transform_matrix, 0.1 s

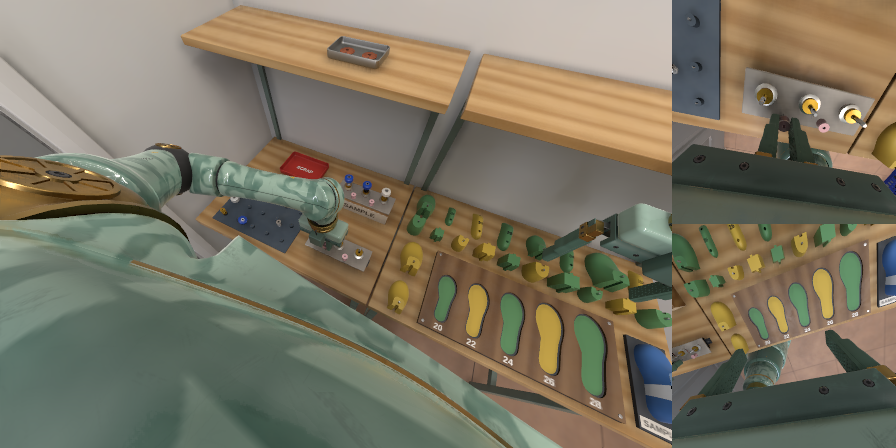R 405 -242 292, 0 0 -100, 0 -100 0, 110. L 306 207 66, 0 0 -100, 11 -99 0, 15. Base. Head 32 59. Camera 94 36 631, 43 27 -86, 54 -84 0
right matrix: 1.000 -0.001 -0.001 0.405 -0.001 -1.000 0.000 -0.242 -0.001 0.000 -1.000 0.292; gripper: 0.110
left matrix: 0.994 0.109 0.000 0.306 0.109 -0.994 -0.001 0.207 0.000 0.001 -1.000 0.066; gripper: 0.015
base: 0.000 0.000 0.000
head: 0.566 1.034

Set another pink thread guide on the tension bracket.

left matrix: 0.994 0.109 0.000 0.306 0.109 -0.994 -0.001 0.208 0.000 0.001 -1.000 0.065; gripper: 0.009
